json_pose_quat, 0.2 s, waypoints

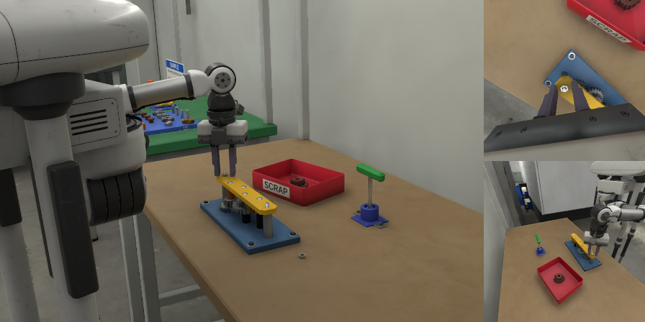R 641 235 916, 0 0 -100, 63 -77 -1, 27. Base. Camera -105 -815 1340, 58 76 -30, 79 -62 -5
{"arm": {"position": [0.641, 0.235, 0.916], "rotation": [0.003, -0.942, -0.337, 0.001], "gripper": 0.027}, "base": [0.000, 0.000, 0.000]}

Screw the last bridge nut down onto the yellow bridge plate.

{"arm": {"position": [0.640, 0.235, 0.923]}}
